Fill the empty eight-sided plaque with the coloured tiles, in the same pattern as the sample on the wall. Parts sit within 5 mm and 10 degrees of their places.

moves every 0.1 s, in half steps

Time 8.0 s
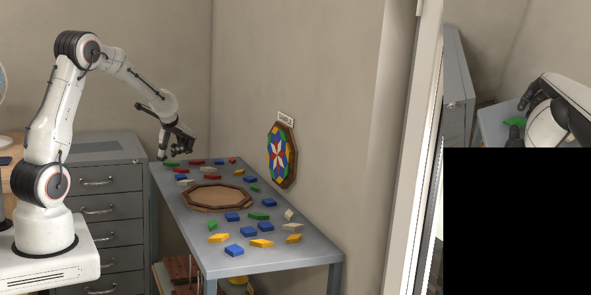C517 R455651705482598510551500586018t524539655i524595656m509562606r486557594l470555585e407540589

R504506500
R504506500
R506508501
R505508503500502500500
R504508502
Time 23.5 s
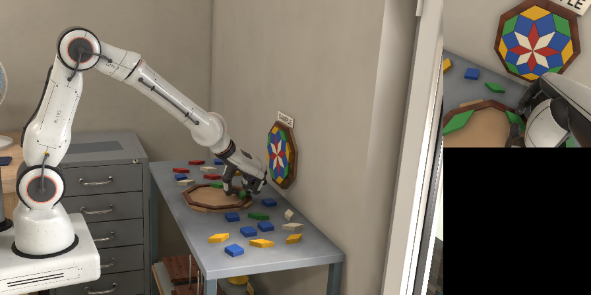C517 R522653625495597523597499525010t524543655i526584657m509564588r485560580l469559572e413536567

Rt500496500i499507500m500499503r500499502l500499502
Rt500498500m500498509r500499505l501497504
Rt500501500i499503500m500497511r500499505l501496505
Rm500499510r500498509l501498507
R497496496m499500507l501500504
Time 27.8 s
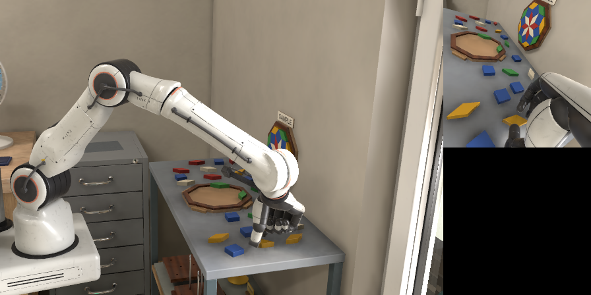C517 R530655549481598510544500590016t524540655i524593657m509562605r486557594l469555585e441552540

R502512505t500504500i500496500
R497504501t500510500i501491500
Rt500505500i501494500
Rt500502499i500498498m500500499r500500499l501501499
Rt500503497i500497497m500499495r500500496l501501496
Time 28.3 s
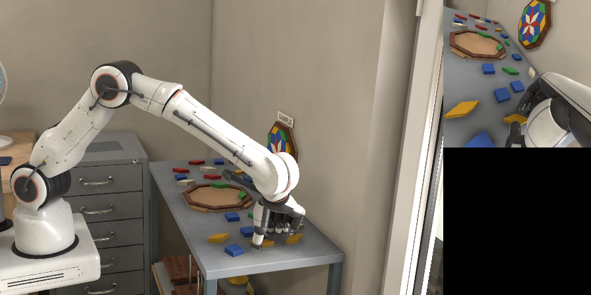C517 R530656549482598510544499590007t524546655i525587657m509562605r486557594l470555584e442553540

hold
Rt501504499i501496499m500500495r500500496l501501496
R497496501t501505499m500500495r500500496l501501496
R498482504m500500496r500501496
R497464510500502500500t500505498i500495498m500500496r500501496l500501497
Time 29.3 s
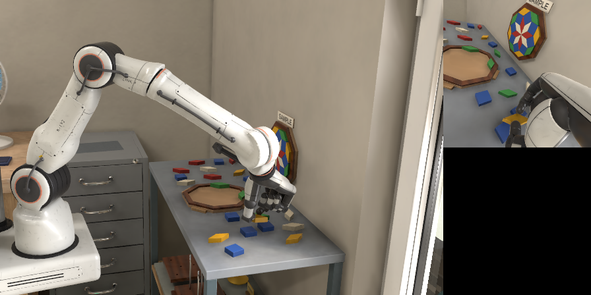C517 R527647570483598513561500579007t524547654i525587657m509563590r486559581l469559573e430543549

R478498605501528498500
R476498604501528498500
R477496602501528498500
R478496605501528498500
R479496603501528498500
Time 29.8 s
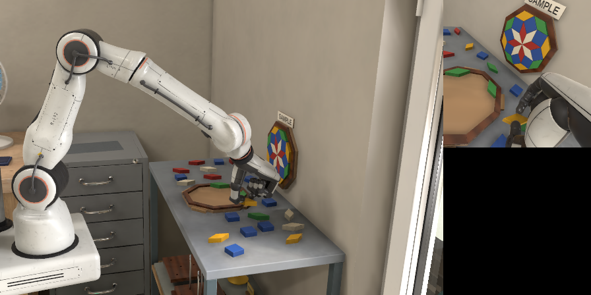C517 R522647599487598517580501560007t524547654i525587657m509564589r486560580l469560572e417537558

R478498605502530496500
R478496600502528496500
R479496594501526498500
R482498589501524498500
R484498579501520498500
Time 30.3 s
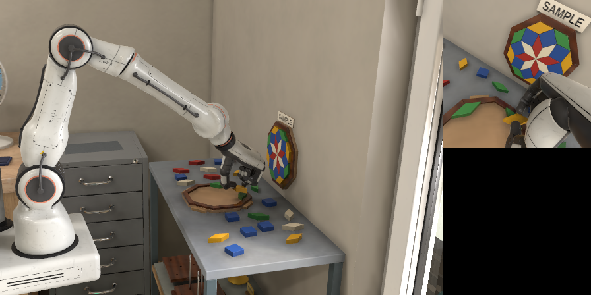C517 R517647624492598519592500539007t524547654i525587657m509564589r486560580l469560572e409534564

R485498568501518498500
R486500562501516498500
R489504550501514498500
R492508534503510499500
R496506518
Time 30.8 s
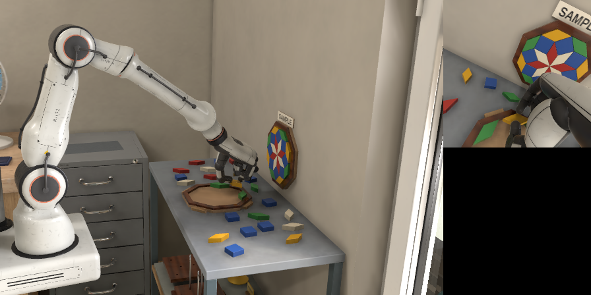C517 R515648638495598521596499527007t524547654i525587657m509564589r486560580l469560572e409535569

hold
R498498499
hold
hold
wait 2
R500498496
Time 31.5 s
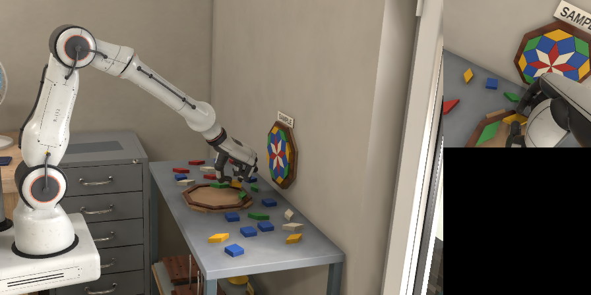C517 R515648638495598521596499527007t524547654i525587657m509564589r486560580l469560572e409535569

hold
hold
hold
R499500497
R497504496504500502500
R495508496506500501500
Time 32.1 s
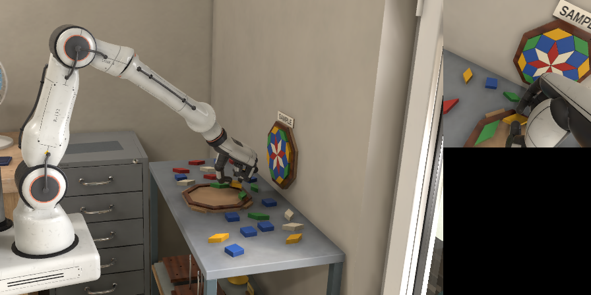C517 R515649638495598521596499527007t524547654i525587657m509564589r486560580l469560572e409535569

R497510496
R498510499
R498510499
R498510499
R500508500
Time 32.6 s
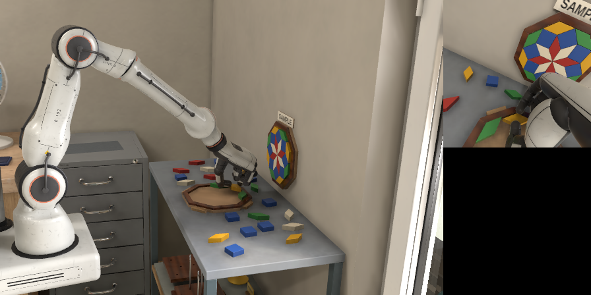C517 R515652638494597524596499527007t524547654i525587657m509564589r486560580l469560572e410535569

R504506502
R507502503
R507500503t500504499i500496499r500501499
R504500502t500501500i500499500r500501500
R502498501t500499500i500501500r500499500
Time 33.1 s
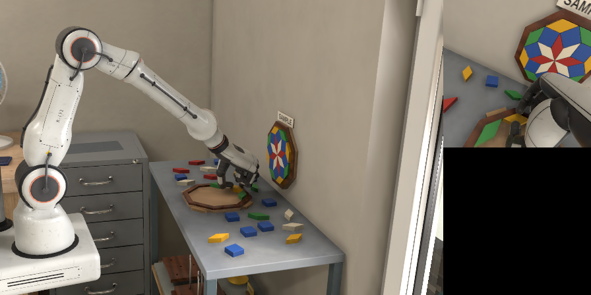C517 R516653639494597523596499527007t524547655i525587657m509564589r486561579l469560572e412536570

R500496500t500498500i500502500r500499500
Rt500497500i500503500
Rt500497500i500503500m500499504r500499502l500499502
Rm500498509r500498508l501496504
R498496499m500498510l500498506
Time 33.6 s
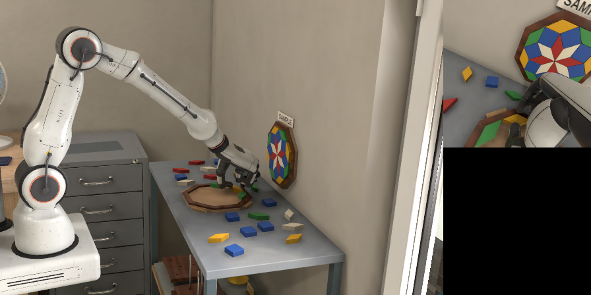C517 R516653639494597524596499527012t524543655i525590657m509563592r486559581l469559573e412536570

R497486507t500499500m500500509l501499504
R493474519t500498500i499502500m500500506r500500503l501499507
R488476548500502500500t500493500i499507500m500500504r500500503l501499506
R482484574499504502500r500500503l501499505
R477494593497504501500r500500503
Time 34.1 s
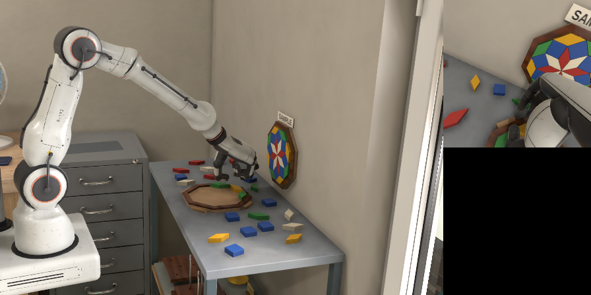C517 R514649649494597523597500526021t524537655i524597657m509562605r486558591l470555584e411536573

R475496599498504499500m500500501r500500503
R474498601500504500500
R475496601500504500500
R475496601501504498500
R475496599501504498500
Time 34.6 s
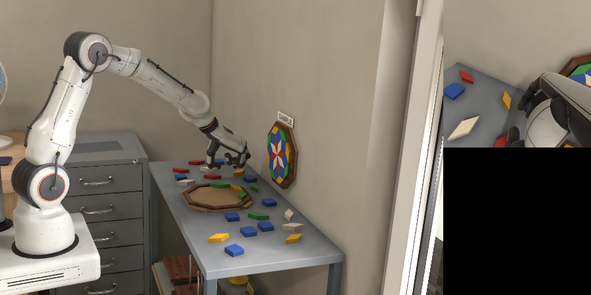C517 R508648677495597522598500522023t524535655i524598657m509562605r486558593l470555585e415540585

R475498599500504500500
R475498597500504500500
R475498599501504498500
R476496595501504498500
R478498592
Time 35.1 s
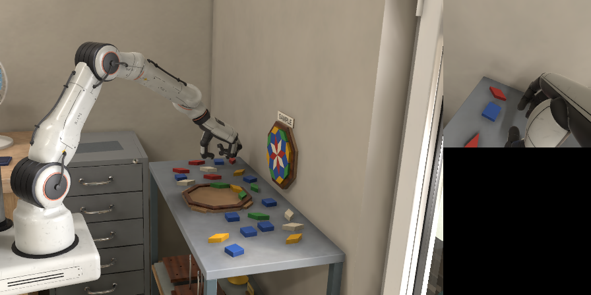C517 R502648704496598521598500518023t524535655i524598657m509562605r486558593l470555585e417549601

R480500577500502500500
R485504555
R492504536503502499500
R497502516
hold
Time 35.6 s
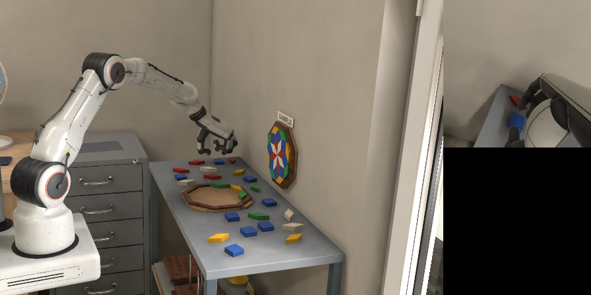C517 R499650718497598520599500516023t524535655i524598657m509562605r486558593l470555585e418556610

hold
hold
hold
R511514492
R519528489500502500500
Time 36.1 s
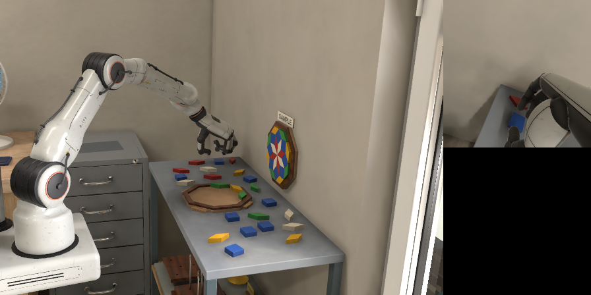C517 R499650718497598521599500516023t524535655i524598657m509562605r486558593l470555585e419556610

R516528490
R506512496t500504500i500497500
R499504497t500510500i501491500
Rt500506500i501495500
Rt500501499i500498498m500500499r500500499l500501499
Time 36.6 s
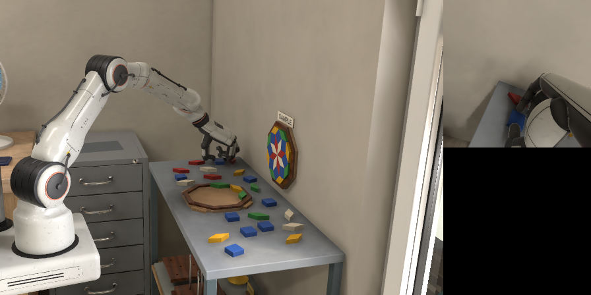C517 R502655717497598521599500515014t524542655i525592657m509562605r486558593l470555585e420557611

Rt500503498i500497497m500499495r500500496l501500496
Ri500496498r500500496l501501496
Rt501504499m500500495r500500496l501501496
R499494497t501505499m500500495r500500496l501501496
R500480496i501495499m500500496r500501496
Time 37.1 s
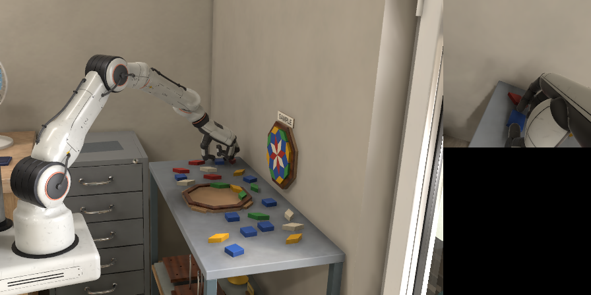C517 R502655717497598521599500515014t524542655i524592656m509561598r486558587l470556579e420557611

R499464488t500505498m500500496r500501496l500501497
R502454463500498500500m500500496r499501496l500501497
R505456434500496500500m500500496r499501496l500501497
R508472410500496500500m500501496r499501497l500501497
R509490398500496500500
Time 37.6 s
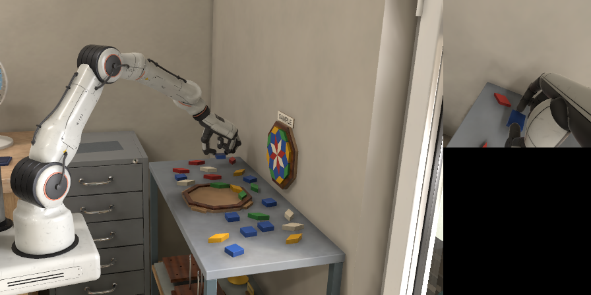C517 R503646704497598521599499517014t524542655i525592657m509561591r486559581l469558574e417548600

R508500395500496500500m500502498r500502498l500501498
R508498391499496502500
R507498393499496502500
R509498393499496502500
R508498395499496502500
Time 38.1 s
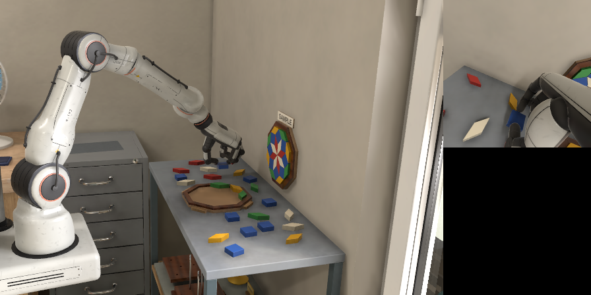C517 R505646678496598522598499521015t524542655i525592657m509563589r486560580l469559572e412539583

R510498396500494500500
R509500393
R508500395497496501500
R507500403497496501500
R507502417497496501500
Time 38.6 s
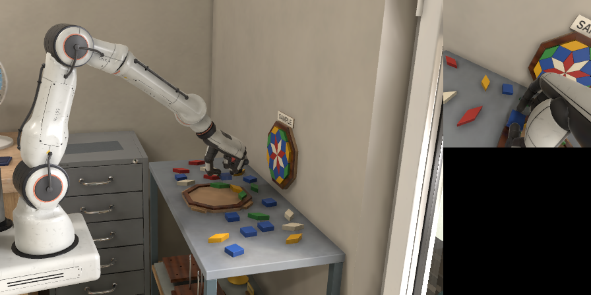C517 R507647648495598522597499526015t524542655i525592657m509563589r486560580l469559572e405534570

R505506440
R503510461
R502508481
R501502494500498500500
hold
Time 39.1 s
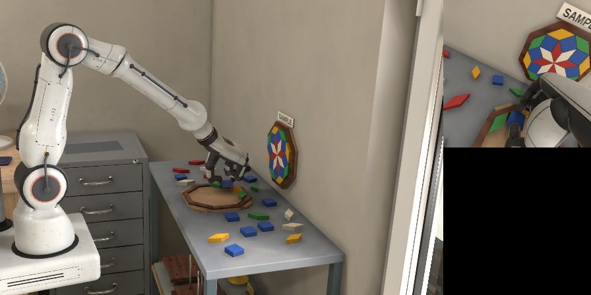C517 R508648639495598521596499527015t524542655i525592657m509563589r486560580l469559572e404534567

R499498497
hold
hold
R497502496502500501500
R495506496504498502500
R495508496
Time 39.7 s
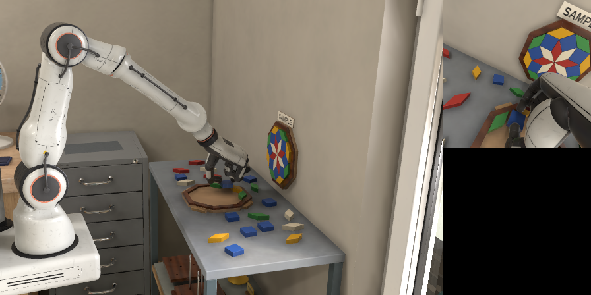C517 R508649639494597522596500528015t524542655i525592657m509563589r486560580l469559572e404534567

R498508499
R498510499
R498510499
R501506503
R504504506
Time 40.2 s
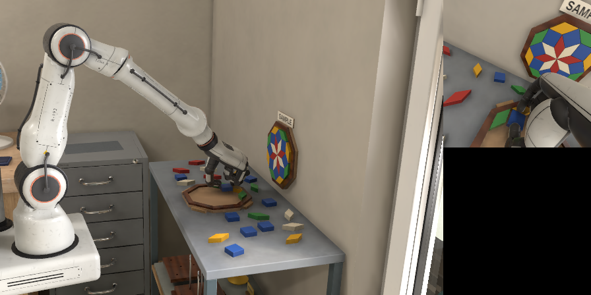C517 R508652639493597522596500528015t524542655i525592657m509563589r486560580l469559572e406534568

R502502505t500502499i500498499
Rt500499500i500501500
R500496500
Rt500498500i500502500
Rt500496500i500503500m500499506r500500504l501498504
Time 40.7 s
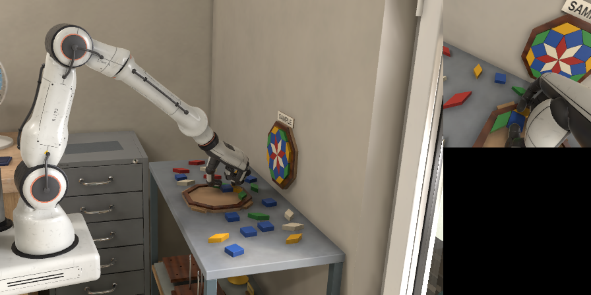C517 R508652640494597522596500528016t524541655i525593657m509563589r486560580l469559572e407534569

Rm500498510r500498505l500498505
Rm500498510r500496506l501498508
R493490501m499500508r500498507l501498506
R486482506i499500500m499501506r500499506l500500504
R465480521500498500500t500498500i499502500r500501505l500500502
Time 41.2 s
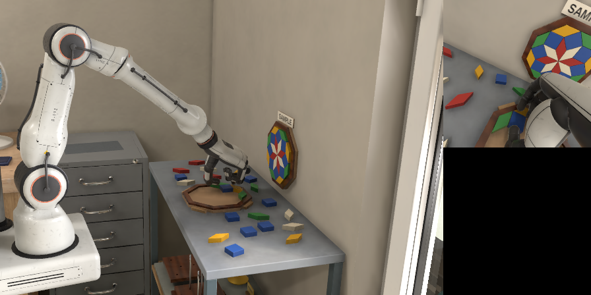C517 R507651641494597522596500528020t524537654i525596657m509561603r486557589l469556581e405534568

R447486537500496500500m500500502r500500503l501500503
R430492548498494499500r500500503l501500502
R424496552l501499502
R421500553500496500500
R422498556500494500500
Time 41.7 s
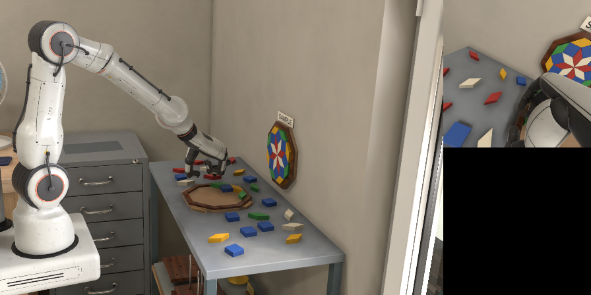C517 R489649653494598521595499532023t524535654i524598657m509562605r486557594l470555585e397532566

R420500555499494502500
R420500555499494502500
R427502549
R437502543501496503500
R455506529501496503500
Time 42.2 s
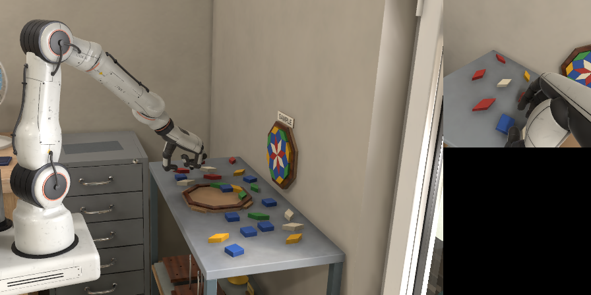C517 R471649666494598520594499535023t524535654i524598657m509562605r486557594l470555585e394532567

R469508518
R483508507
R495502502502498501500
hold
hold
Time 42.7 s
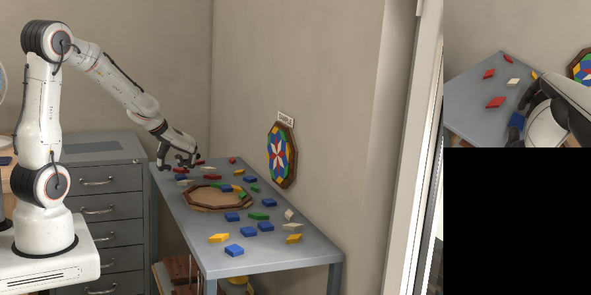C517 R465650670493598520593499537023t524535654i524598657m509562605r486557594l470555585e394532568

R513514495500502500500
R522530495
R518528495499502502500
R506514496500502500500t500504500i500497500
R501502498t500509500i501491500
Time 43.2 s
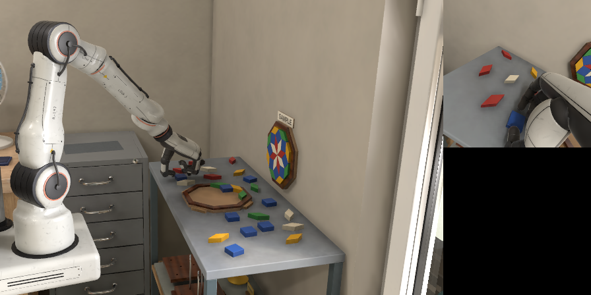C517 R469655670492598520593500536022t524536654i524597657m509562605r486557594l470555585e397533572

Rt500506500i501495499
R501500498t500501499m500500499r500500498l500501499
Rt500503499i500497498m500500495r500500496l501500496
Ri500496498r500500496l501501496
Rt501504499m500500495r500500496l501501496
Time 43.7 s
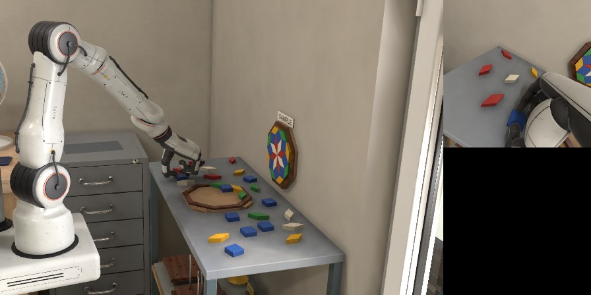C517 R469656670493598520593500536014t524542654i524592656m509562602r486557591l470556582e397533572

R499494497t501504498i501495498m500500496r500500496l501501496
R499482497m500500496r500500496
R503470495500498500500t500505498m500500496r500501496l500501497
R516466485500492500500m501500496r499501496l500500497
R528466474500488500500m501500496r499501496l500501497
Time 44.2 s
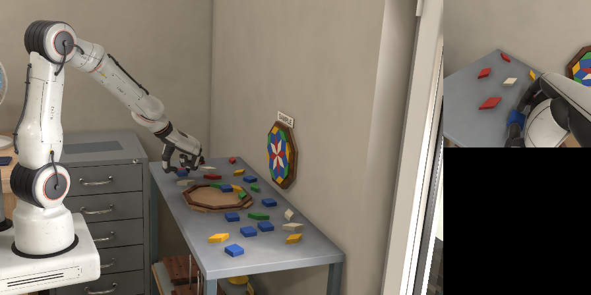C517 R469652669493598520593499537014t525541654i525592656m509562595r486557585l470557576e395533569

R533470469500486500500m500501496r499501497l500501497
R533480469500486500500
R532492471500486500500m500502498r500502498l500501498
R532498471500486500500
R533498469500486500500
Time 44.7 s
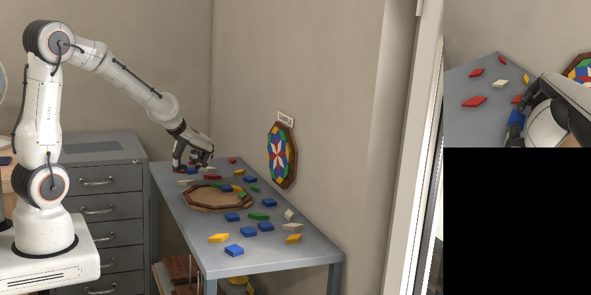C517 R479647661490598518587500550015t524541654i525592656m509564590r486559580l469559572e396532566

R534498467500486500500i501495499m500500499r499502499
R534500467500486500500
R537500465501484498500
R537498465501482498500
R544498459500480500500
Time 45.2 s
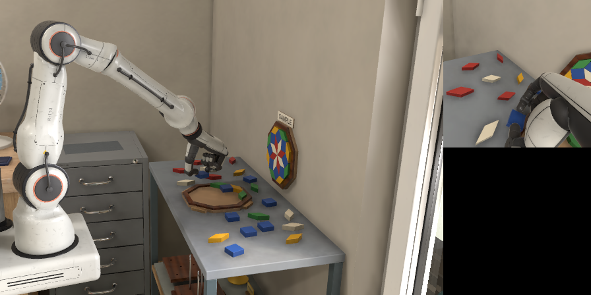C517 R488647652487598517578499562015t524542654i525592657m509564589r485561579l469559572e400533566

R556498449500476500500
R566498441500472500500
R570500438501470498500
R568500437501470498500
R562502441500472500500
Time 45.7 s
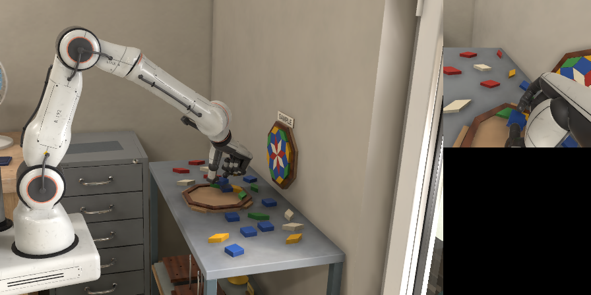C517 R505647637484598514560499580015t524542654i525592657m509564589r485561579l469559572e414536567

R549506453500478500500
R534510467500486500500
R518508482500492500500
R506504492
hold
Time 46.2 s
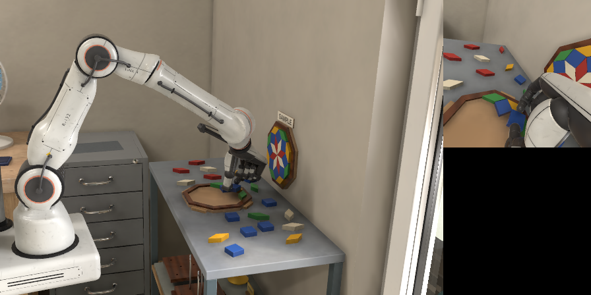C517 R513649629482598512549498587015t524542654i525592657m509564589r485561579l469559572e424540567

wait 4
R497498501
hold
hold
hold
R498498499499498502500
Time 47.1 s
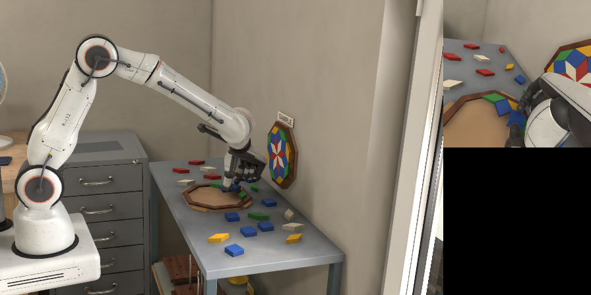C517 R513649629482598512549499587015t524542654i525592657m509564589r485561579l469559572e424540567

R499502497500498504500
R501506498502500505500
R499510497
R499510497
R498510499
